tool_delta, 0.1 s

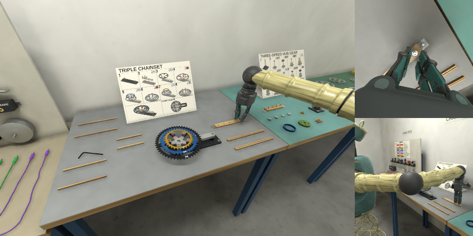R 348 493 693, 0 100 0, 76 0 -65, 20. Base. Camera 1383, 0 59 81, 100 0 0

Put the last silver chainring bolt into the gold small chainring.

R500500502500500500495
